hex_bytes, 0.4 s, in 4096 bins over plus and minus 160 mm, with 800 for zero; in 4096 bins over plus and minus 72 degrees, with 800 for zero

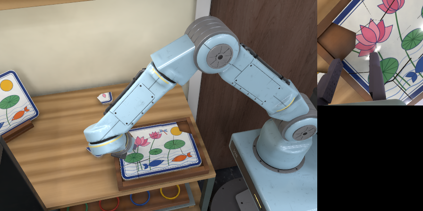R -86 744 538, 25 85 46, 93 -9 -35, 44. Base. Camera 1648, 0 73 69, 100 1 0

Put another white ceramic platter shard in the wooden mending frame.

83C6467469947EA5A96FA800800800
